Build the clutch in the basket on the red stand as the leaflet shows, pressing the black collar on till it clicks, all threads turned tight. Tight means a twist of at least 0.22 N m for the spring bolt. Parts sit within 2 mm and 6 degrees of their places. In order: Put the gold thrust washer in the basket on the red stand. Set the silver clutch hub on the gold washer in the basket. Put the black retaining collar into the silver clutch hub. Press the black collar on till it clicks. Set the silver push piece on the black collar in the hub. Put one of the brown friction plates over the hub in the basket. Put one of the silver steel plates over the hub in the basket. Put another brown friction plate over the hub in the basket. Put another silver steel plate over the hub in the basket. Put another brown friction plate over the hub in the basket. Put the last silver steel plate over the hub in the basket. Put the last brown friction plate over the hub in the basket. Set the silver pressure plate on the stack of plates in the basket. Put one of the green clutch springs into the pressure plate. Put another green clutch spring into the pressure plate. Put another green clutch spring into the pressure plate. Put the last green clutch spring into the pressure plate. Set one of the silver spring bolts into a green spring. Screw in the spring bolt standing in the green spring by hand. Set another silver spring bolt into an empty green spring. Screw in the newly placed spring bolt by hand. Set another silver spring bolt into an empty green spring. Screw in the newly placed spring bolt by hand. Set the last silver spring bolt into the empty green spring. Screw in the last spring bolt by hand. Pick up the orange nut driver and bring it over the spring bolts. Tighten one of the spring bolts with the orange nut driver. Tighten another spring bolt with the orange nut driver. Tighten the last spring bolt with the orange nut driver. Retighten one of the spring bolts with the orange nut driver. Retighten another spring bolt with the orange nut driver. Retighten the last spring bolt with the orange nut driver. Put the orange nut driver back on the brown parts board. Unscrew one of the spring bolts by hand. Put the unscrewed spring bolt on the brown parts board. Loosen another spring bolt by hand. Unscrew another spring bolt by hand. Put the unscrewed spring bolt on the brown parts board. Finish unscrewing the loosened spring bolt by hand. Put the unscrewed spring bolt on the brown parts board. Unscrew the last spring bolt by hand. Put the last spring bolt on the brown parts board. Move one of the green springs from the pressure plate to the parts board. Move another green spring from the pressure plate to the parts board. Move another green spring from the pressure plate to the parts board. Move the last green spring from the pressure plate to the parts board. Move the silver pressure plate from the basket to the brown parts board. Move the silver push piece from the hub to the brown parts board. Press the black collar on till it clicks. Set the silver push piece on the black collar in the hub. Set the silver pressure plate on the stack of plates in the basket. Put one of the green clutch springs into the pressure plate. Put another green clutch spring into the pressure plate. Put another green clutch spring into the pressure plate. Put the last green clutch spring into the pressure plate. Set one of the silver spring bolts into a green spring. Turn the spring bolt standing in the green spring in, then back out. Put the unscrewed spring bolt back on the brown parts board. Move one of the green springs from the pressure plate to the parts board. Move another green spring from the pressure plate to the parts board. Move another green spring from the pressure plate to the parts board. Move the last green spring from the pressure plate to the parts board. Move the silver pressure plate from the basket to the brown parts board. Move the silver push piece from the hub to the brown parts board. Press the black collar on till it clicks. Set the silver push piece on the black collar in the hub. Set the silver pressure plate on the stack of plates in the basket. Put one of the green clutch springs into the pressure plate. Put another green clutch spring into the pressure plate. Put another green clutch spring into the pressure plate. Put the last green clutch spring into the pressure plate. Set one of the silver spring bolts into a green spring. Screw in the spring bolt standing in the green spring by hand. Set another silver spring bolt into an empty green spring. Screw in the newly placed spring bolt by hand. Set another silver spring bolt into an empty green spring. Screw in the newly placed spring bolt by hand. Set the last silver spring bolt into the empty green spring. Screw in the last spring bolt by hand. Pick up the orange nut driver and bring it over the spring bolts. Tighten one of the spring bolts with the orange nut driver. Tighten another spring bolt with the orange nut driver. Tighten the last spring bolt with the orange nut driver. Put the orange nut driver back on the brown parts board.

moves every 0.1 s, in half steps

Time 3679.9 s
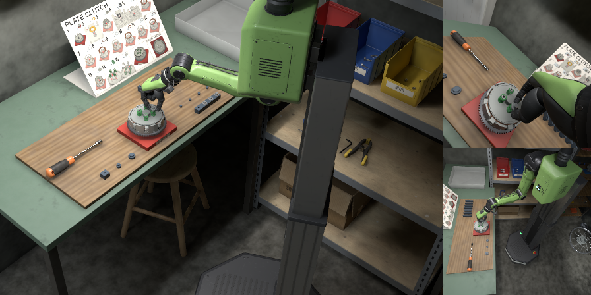C543 R457830657500600500409500542005t512533624i517561625m507544575r490541568e551790635

hold
Rt499498500i501501500
Rt499495500i501505500
hold
Rt501497500i499504500
